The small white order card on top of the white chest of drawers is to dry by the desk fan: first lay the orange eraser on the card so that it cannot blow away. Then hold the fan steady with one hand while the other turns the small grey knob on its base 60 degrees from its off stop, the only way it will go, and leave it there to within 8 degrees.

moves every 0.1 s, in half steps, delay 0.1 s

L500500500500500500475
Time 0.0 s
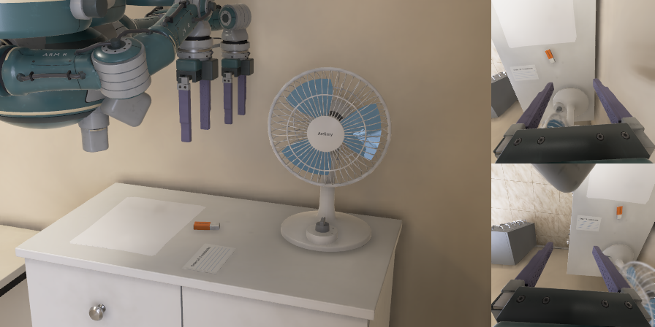C519 R478587555500600500532500595080e453547509 L495601637500600500532500595080e450550668

R504502501501498498500 L494520501496502495500
R509506504503494495500 L487548501489504487500
R515512506507490493500e498494486 L477580501482506477500
R521516508509486491500e495490479 L470596501478506472500
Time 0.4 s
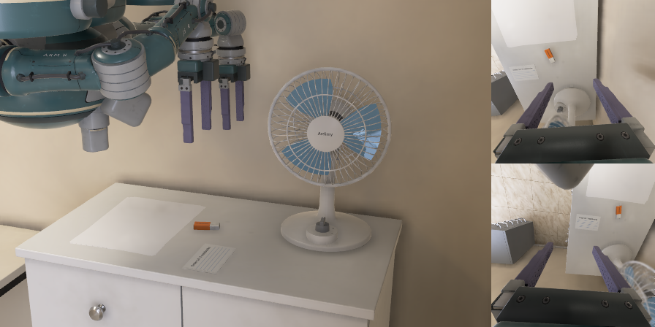C519 R479588556502600501530498595080e453547509 L494606637505600496534502594077e447554669

R526516509510484490500e495488479 L467606501476506468500
R526516511509484487500e496498482 L467608501477506467500
R526516511510484485500e496506485 L467608501479506468500e366568457
R527518510510482485500 L467606498480504469500
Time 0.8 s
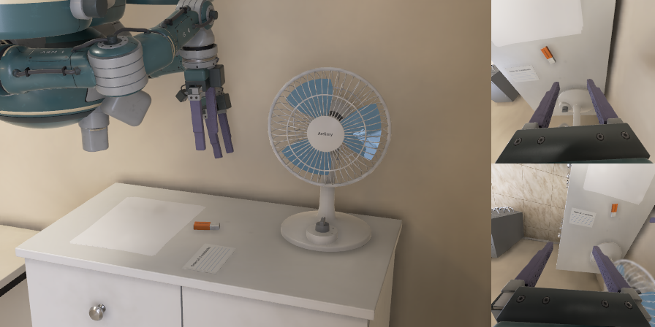C519 R484591558509599508520490598080e453545506 L488626637525595480539509591055e423575667

R527518510509482487500 L466606493482500470500
R527518510509482487500 L467606481485492472500
R527516510508484486500 L471590465494482481500
R527516510509484484500 L478568448503472492500
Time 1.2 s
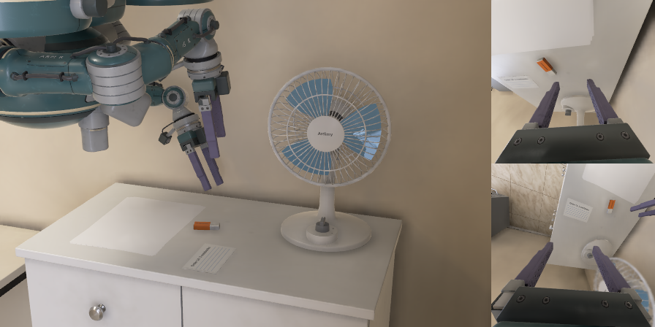C519 R489594559516598516507483598080e452548504 L481646635542586470540512591055e403584656

R525516510508486486500 L488540437509466501500
R523514509508486486500e497526493 L495520438511464508500
R521512508506488487500e497520493 L499508446513464509500
R517510507505490489500e497514493 L500502451514466508500
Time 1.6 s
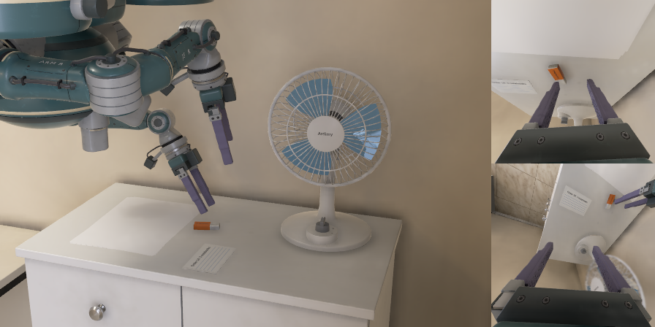C519 R494597561523595522496478598080e452552502 L479654624546587484519508598055e396593640

R514508505503492492500e498510496 L500502458513472506500
R511506505502494494500 L499502470509478504500
R508504503503496495500 L500502483506486502500
hold
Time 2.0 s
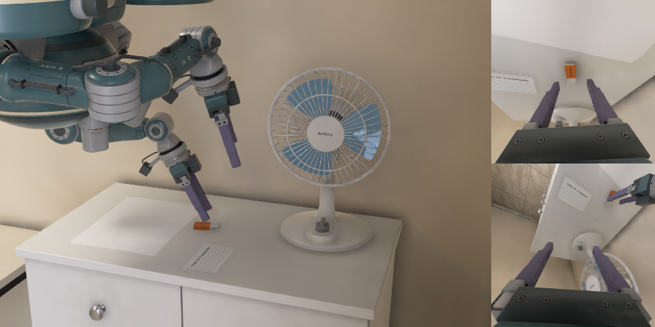C519 R496599562526593525490477597080e451555501 L479654616545589499501501600055e397600625

hold
hold
hold
L500502500500500500495
L499514502
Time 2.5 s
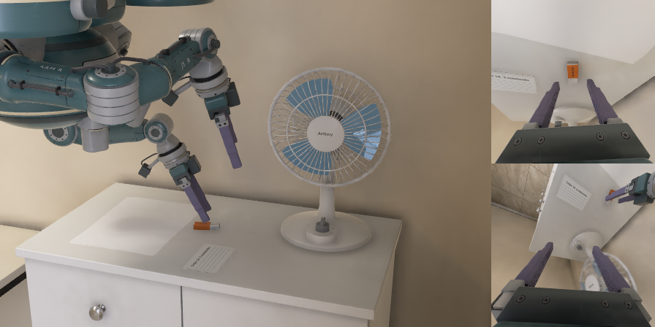C519 R496599562527593527489476596080e451555501 L479654615545589500500500600055e397601622

L499526502
L498530503502502501500
L499526502
hold
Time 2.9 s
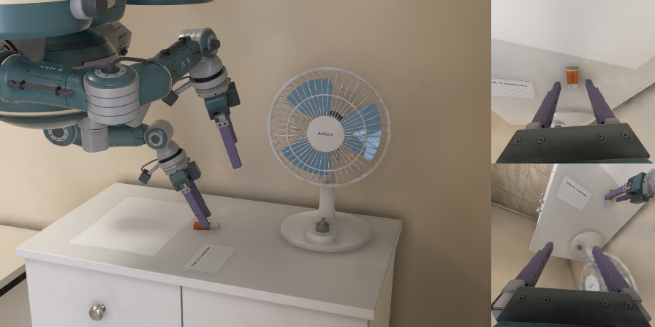C519 R496599562527593527489476596080e451555501 L479659616544590500500500600050e397601622

L500506500
hold
L500500500499500502468
hold
L500500500
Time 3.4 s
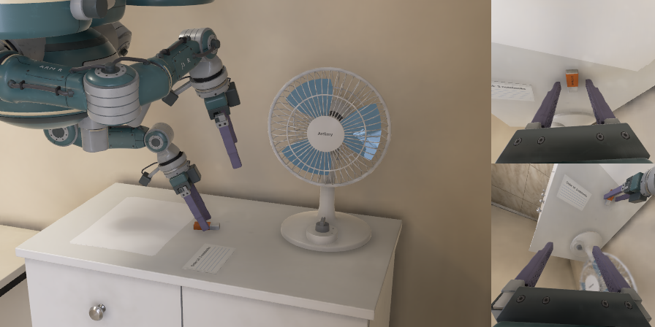C519 R496599562527593527489476596080e451555501 L479660616544590500500500600050e397601622

hold
hold
hold
hold
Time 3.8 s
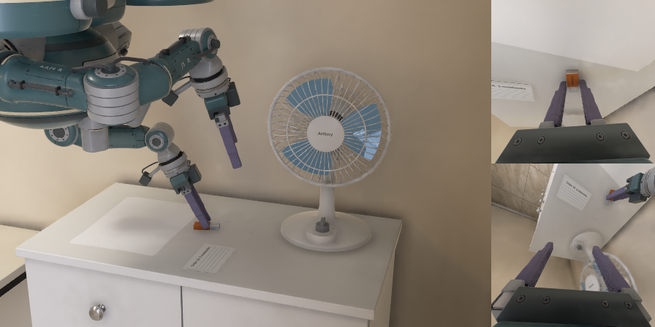C519 R496599562527593527489476596080e451555501 L479660616544590500501500600022e397601622

hold
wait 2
L501466491500502500500
L503438475500504500500
L507438439500514500500
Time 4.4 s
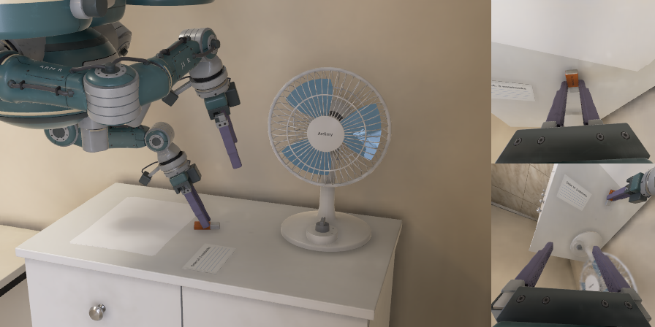C519 R496599562527593527489476596080e451555501 L479659615544590500501500600021e397601622

L511464402500522500500
R501500498 L514484377500528500500
L514494370500528500500
L513500372498530499500
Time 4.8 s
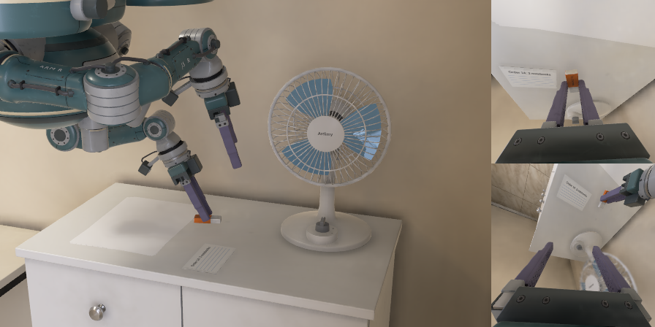C519 R496599562527593526489476596080e451555501 L480650600543590495513499599021e401604617

L511508380498528499500
L508526413498522499500
L507546446
L502550477499506502500
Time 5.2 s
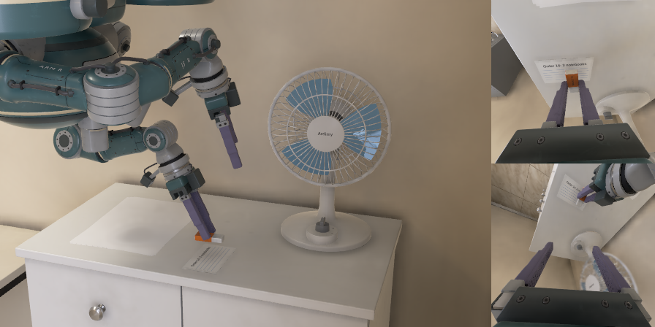C519 R497599562527593526489476596080e451555501 L483652578542590488530499596021e407606608

L500540493499502502521
L499522502
hold
hold
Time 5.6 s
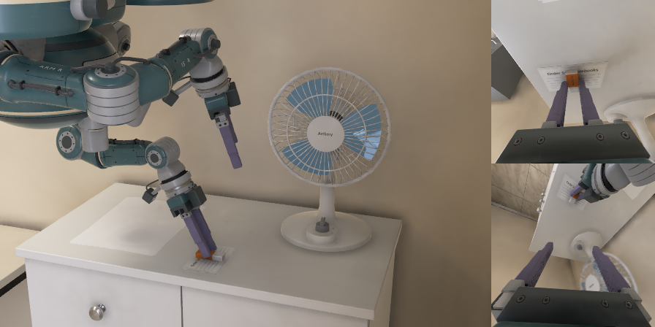C519 R497599562527593527489476596080e451555501 L483659575541590486532500595021e408606608

hold
hold
hold
hold
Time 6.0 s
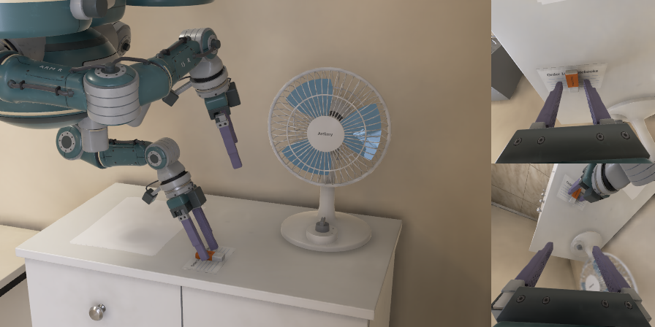C519 R497599562527593527489476596080e451555501 L483659575542590486532500595042e408606608

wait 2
R509506504502494494460 L493470507500500497500
R521512508504488488500 L491440516497502493500
R532518510506482482500 L521432529493504483500
R537520509506478477500 L563444542487506474518
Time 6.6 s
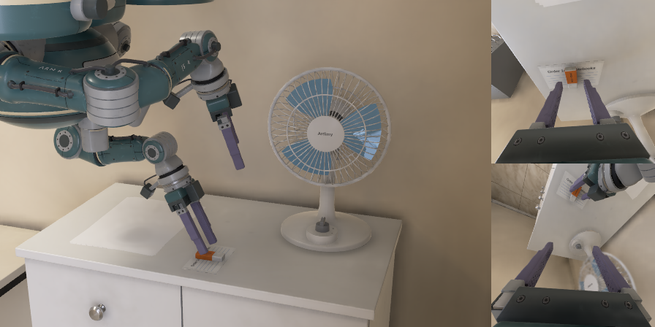C519 R498600563529591528485475596080e451556500 L482654576543589485532500595042e406606609

R541520512506478475500 L593456552483506466500
R541520512506478475500 L604462554482506463500
R541520512506478475500 L604470554483506461500
R540520509506478475500 L604474557483504461500
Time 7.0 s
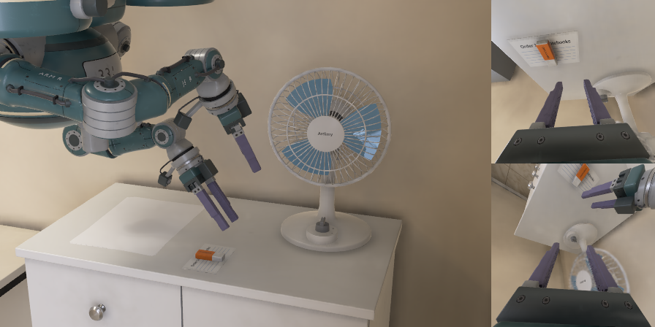C519 R506604565538585536468475591050e450561499 L496645585559577475536502593042e410607620

R541520512504480473500 L602480560485504460500
R539520511504482473500 L601484562486504461500
R538520512504482471500 L598490562486504461500
R539518511504482471500 L597494564485502462500
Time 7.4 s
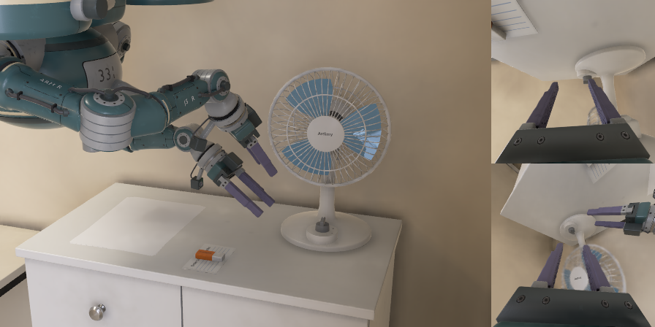C519 R513608567546577545452479585040e448566499 L516641596575557466540502592060e418605634

R535516510501484474500 L591498562485500462500
R531514508501486478500 L584502562487500466500
R523512506500490483500 L564504555493498473500
R519510504502492487500 L547502548495498479500
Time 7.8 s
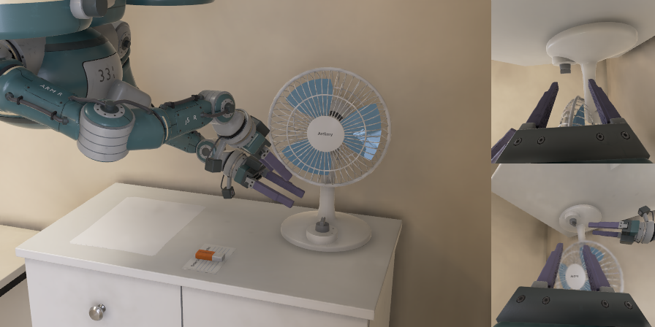C519 R520611569553568551440488579040e447570500 L533640606585534460542502591060e434597648

L524500525
hold
hold
R500500500
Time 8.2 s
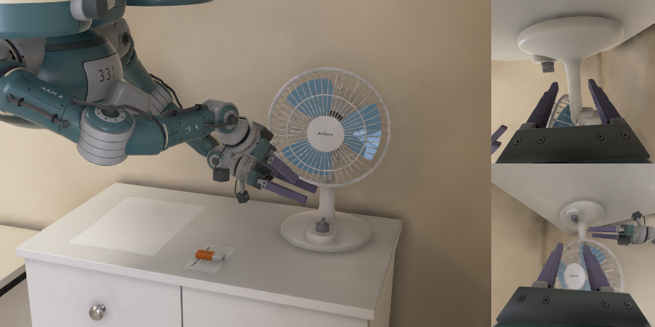C519 R522612569555564554436491576040e447571501 L540640613588525460541500591060e444592651

hold
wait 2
R500504500 L500500500
R500510500e501506498 Le493510503
R500518500e501514498 Le489518505
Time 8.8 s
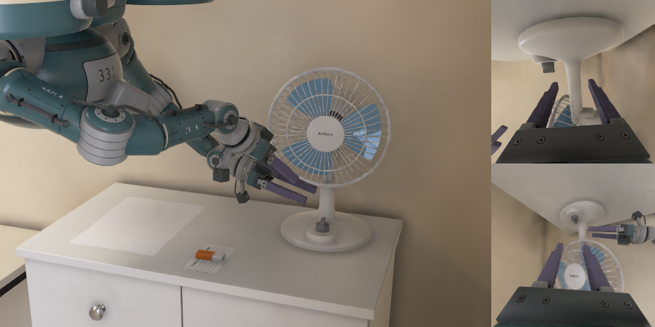C519 R522612569555564554436491577040e447571501 L540640613588525460541500591060e444592651

R500524500e501524498 L500500500e486524510
R500530500e500532500 Le485528511
R500538500e500538500 Le484534513
R500542500e500542500 Le482538512
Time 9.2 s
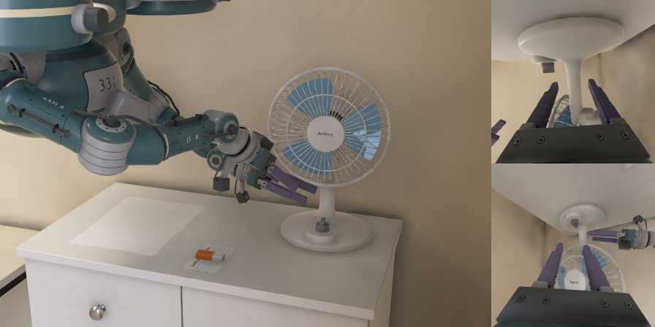C519 R522618569555564554436491577040e447575501 L540640613588525460541500591060e442596652

R500544500e500544500 Le481542509
R500546500e500546500 Le481544506
R500546500e500546500 Le482546504
R500546500e500546500 Le485546504
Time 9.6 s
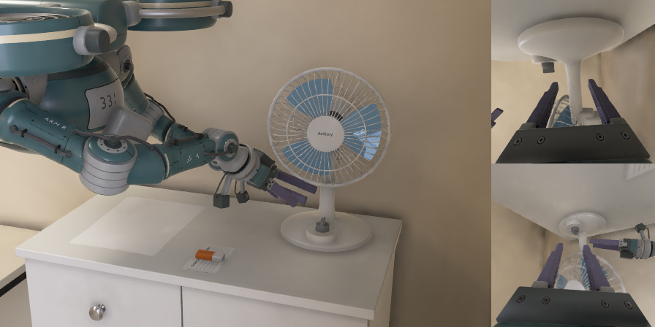C519 R522626569555564554436491577040e447584501 L540640613588525460541500591060e438604654

R500542500e501544498 Le486548502
R500538500e501540498 Le489544502
R500532500e500534500 Le493536500
R500526500e500528500 L500500500e496526499
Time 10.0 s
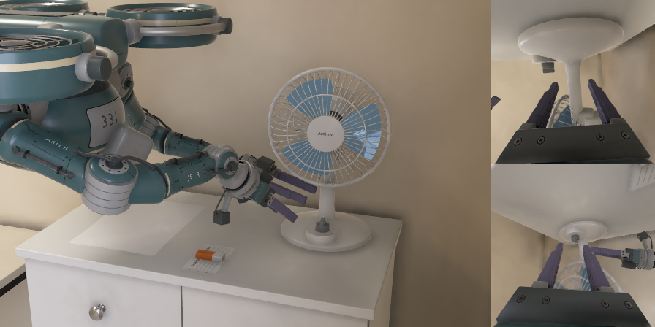C519 R522634569555564554436491577040e447592501 L539640613588525460541500591060e435613654

R500520500e500520500 Le497520500
R500512500 L500502500
hold
hold
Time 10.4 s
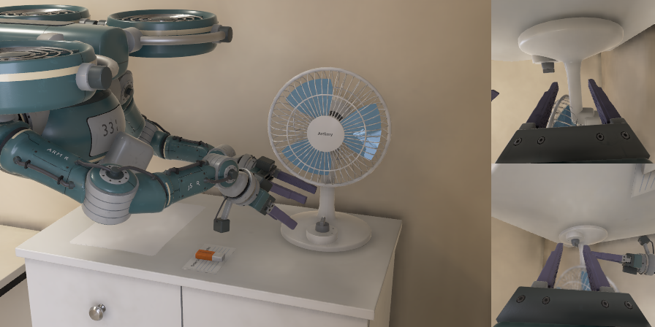C519 R522637569555564554436491577040e447596501 L540640613588525460541500591060e434617654

R500502500
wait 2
L523502489500502500500
L544504480500504500500
L561502472
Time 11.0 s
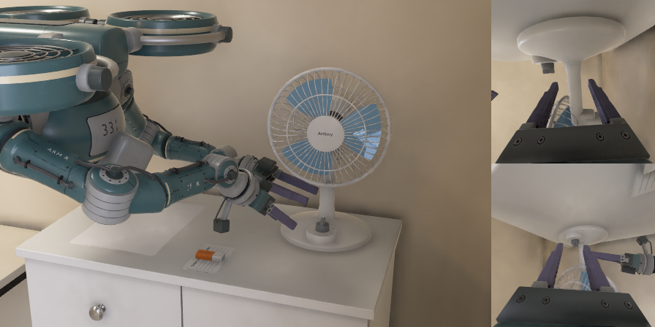C519 R522638569555564554436491577040e447596501 L542641612588525460542500591060e436617654

L561504472500504500500
L553504474500504500500
L542502483
L524502490502502501500
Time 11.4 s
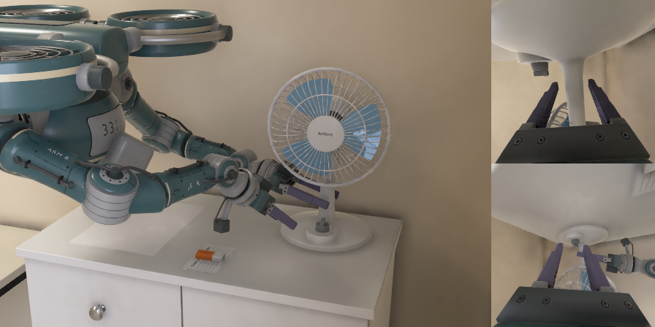C519 R522637570555564554436491577040e447596501 L553641607587525457544500590060e448615651

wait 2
L499500502500500500465
hold
L500500500
hold
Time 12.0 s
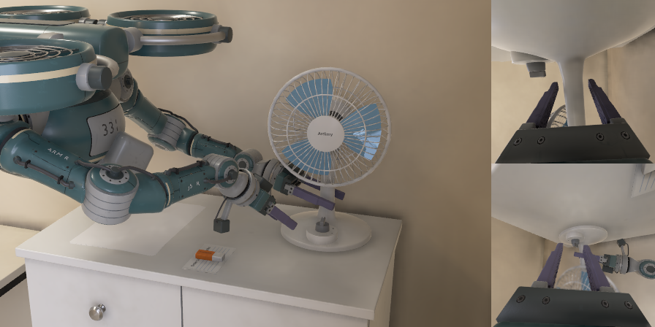C519 R522637569555564554436491577040e447596501 L555641606587525457544500590060e452613651

hold
hold
hold
hold
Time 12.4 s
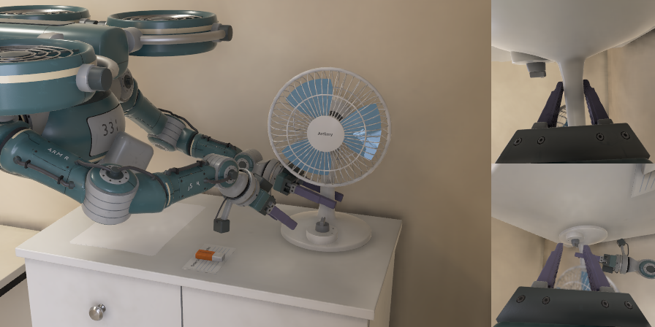C519 R522637570555564554436491577040e447596501 L555641606587525457544500590034e452613651

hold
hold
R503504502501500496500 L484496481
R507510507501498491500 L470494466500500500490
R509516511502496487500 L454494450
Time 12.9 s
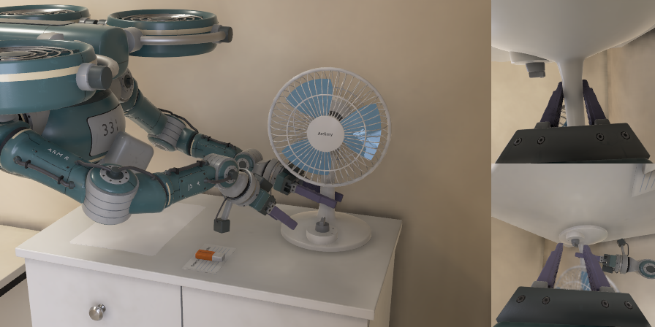C519 R523637570556563554436491577040e447596501 L555641606587525457544499590033e451614650

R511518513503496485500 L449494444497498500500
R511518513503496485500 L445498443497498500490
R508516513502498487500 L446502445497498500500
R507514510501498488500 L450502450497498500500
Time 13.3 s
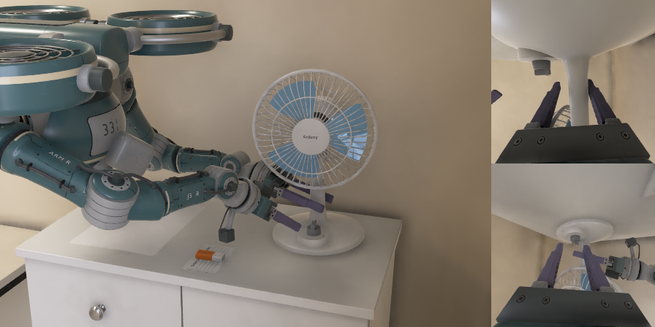C519 R525640573559557556434495575040e446600503 L547640598588525459543499590058e442625642

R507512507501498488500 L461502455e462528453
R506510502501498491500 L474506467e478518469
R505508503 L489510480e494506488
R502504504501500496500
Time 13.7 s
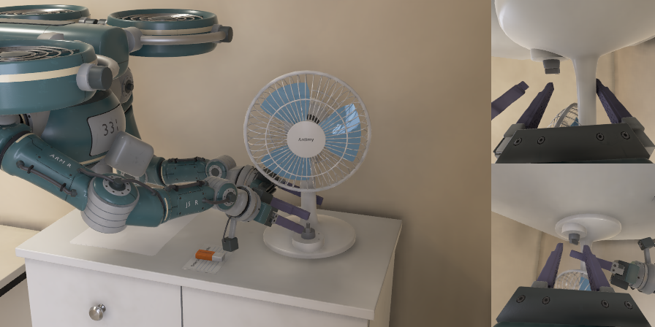C519 R526643575563552558432500574040e446602506 L540640592588525460541499591080e435630634

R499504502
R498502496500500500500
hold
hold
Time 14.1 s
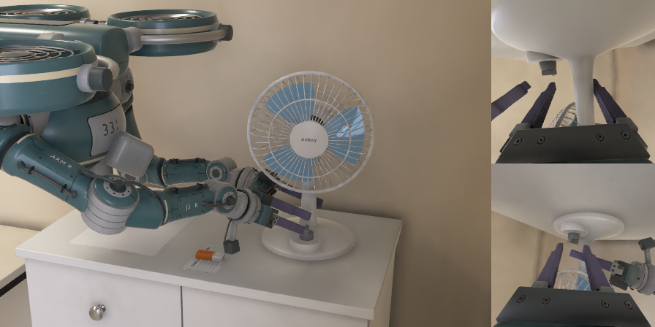C519 R527643575564551558432501574040e445603506 L540641592588524460542499591066e435630634

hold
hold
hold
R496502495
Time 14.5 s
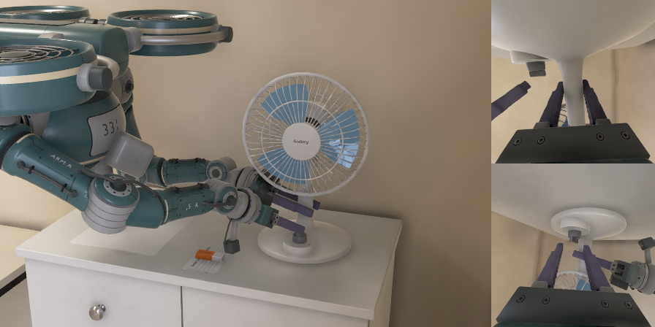C519 R527643575563551558432500574040e446603506 L540641592588525460542499591033e435630634

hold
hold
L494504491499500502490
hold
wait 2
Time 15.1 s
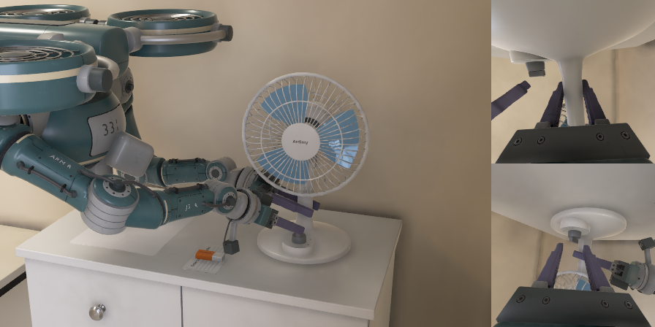C519 R527643575563551558432500574040e445603506 L540641592588525460542499591033e435630634

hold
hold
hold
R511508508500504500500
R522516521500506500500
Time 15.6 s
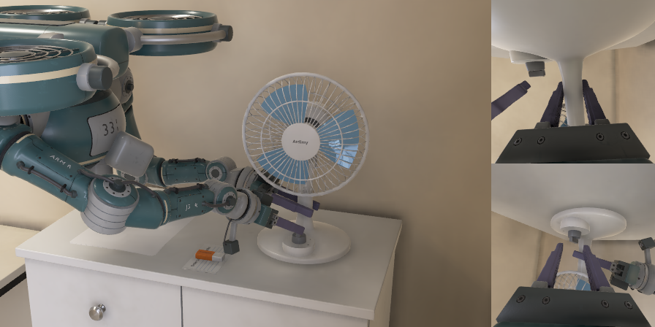C519 R527643575563551558432500574040e445603506 L540641592588525460542499591033e435630634

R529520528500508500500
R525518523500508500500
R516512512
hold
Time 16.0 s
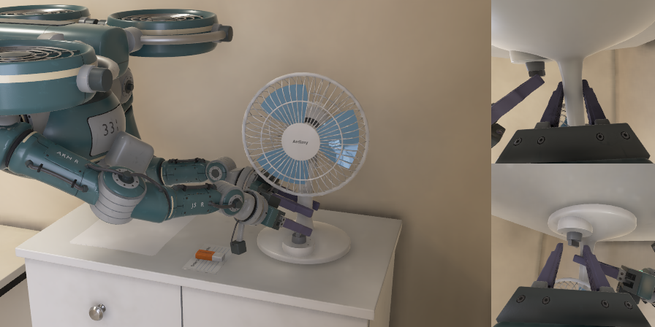C519 R532646580566551555436500577040e447602516 L540641592588525460541499591033e435630634

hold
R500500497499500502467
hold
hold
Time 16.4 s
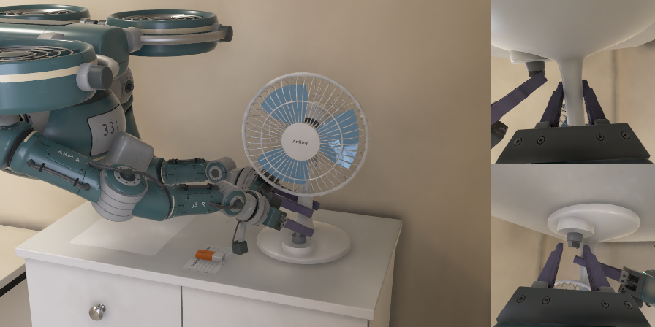C519 R532647580566551555436500577040e447602518 L540641592588525460541499591033e435630634

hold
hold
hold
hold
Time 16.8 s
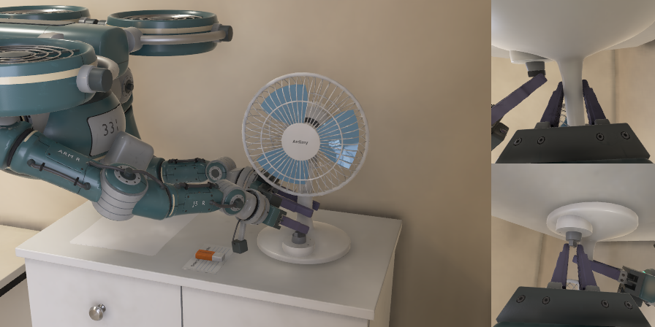C519 R532647581566551555436500577010e447602518 L540641592588525460541499591033e435630634

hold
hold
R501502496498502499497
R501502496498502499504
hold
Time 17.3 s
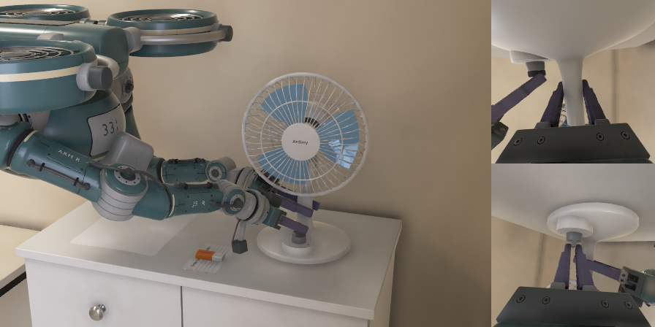C519 R532647580566551555436500577009e447602518 L540641592588525460542500591033e435630634

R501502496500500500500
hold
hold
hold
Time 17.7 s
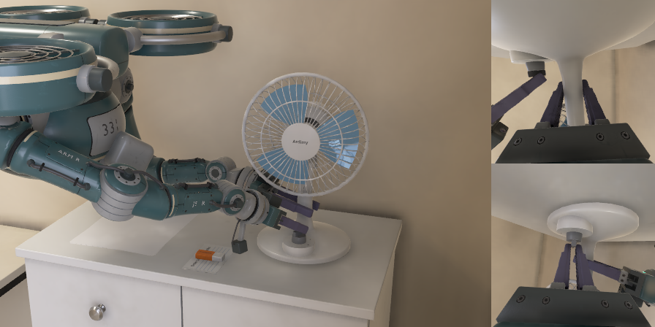C519 R532647580566551555436500577009e447602518 L540641592588525460541500591033e435630634

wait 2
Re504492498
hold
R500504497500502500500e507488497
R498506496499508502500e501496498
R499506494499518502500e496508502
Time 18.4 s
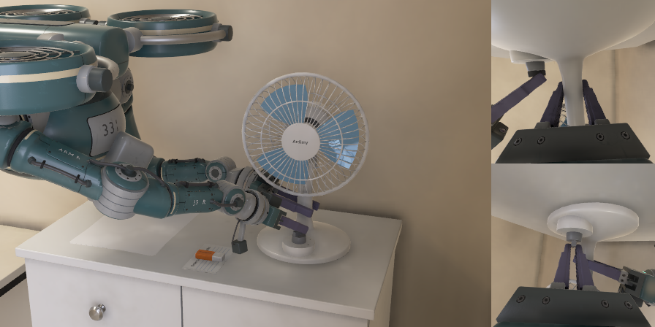C519 R532647580566551555436500577009e448601517 L540641592588525460541500591033e435630634

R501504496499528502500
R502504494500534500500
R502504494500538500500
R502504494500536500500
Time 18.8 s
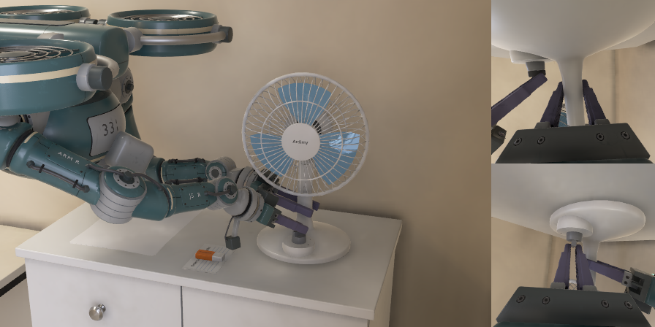C519 R533646580574551544449500586009e446604519 L540641592588525460541500591033e435630634

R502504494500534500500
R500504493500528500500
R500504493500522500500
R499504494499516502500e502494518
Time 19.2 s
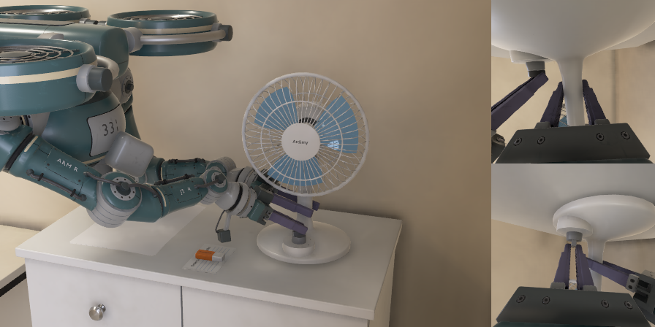C519 R533646579582551526470500595009e443609526 L540641592588525460541500591033e435630634

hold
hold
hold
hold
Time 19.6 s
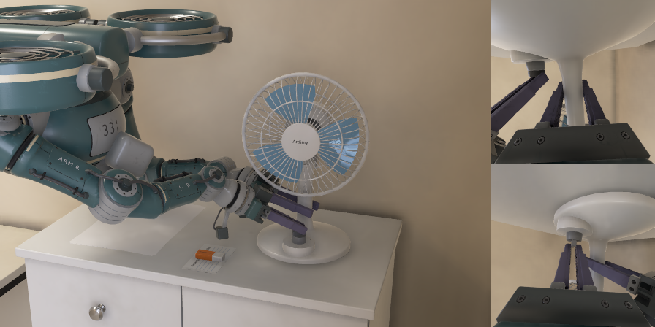C519 R533646579584551521476500597009e443608528 L540641592588525460542500591033e435630634

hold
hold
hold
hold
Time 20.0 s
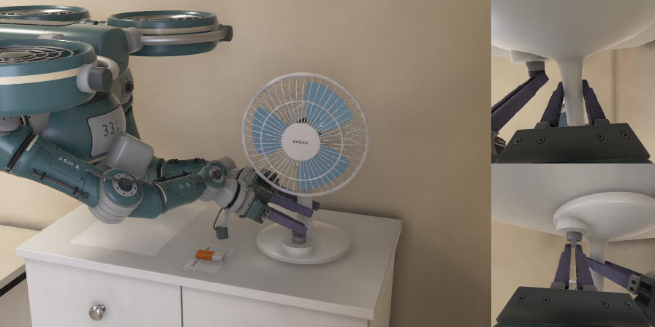C519 R533646579584551521476500597009e443608528 L540641592588525460542500591033e435630634

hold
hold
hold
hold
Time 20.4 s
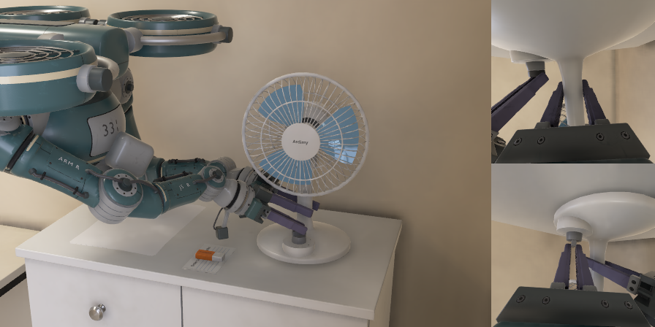C519 R533646579584551521476500597009e443608528 L540641592588525460542500591033e435630634

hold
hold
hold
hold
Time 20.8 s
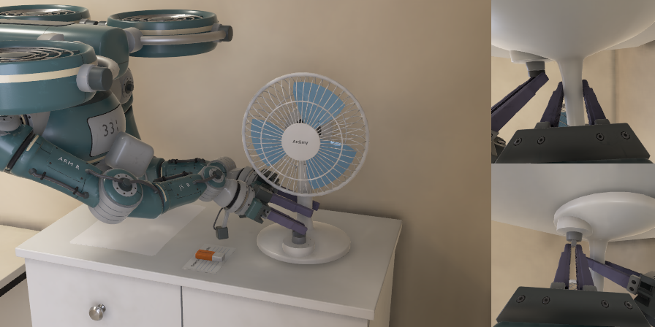C519 R533646579584551521476500597009e443608528 L540641592588525460542500591033e435630634

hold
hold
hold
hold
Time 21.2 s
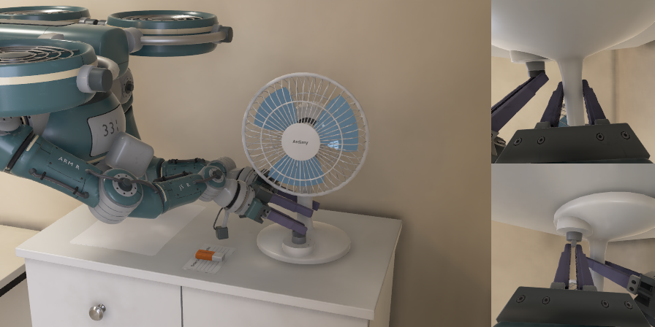C519 R533646579584551521476500597009e443608528 L540641592588525460542500591033e435630634

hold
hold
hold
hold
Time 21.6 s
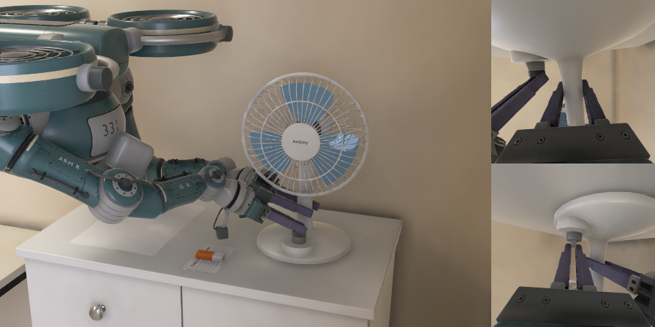C519 R533646579584551521476500597009e443608528 L540641592588525460542500591033e435630634

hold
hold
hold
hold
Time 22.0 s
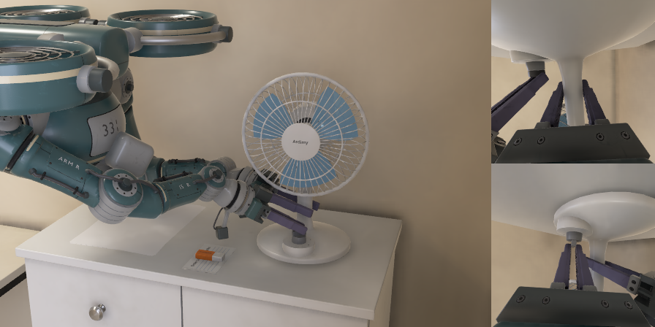C519 R533646579584551521476500597009e443608528 L540641592588525460542500591033e435630634

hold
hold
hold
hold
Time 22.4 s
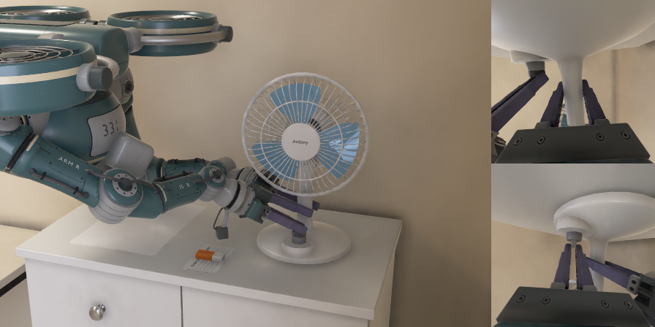C519 R533646579584551521476500597009e443608528 L540641592588525460542500591033e435630634

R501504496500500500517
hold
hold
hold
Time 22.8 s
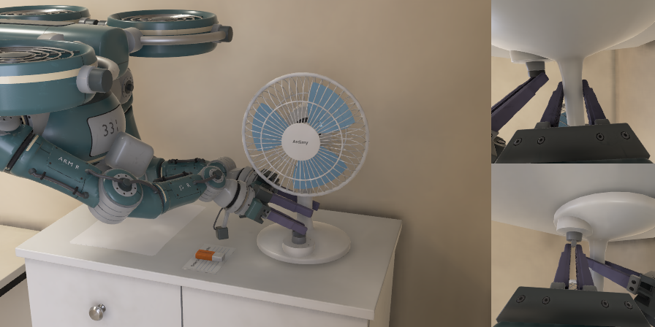C519 R533646579584551521476500597009e443608528 L540641592588525460542500591033e435630634

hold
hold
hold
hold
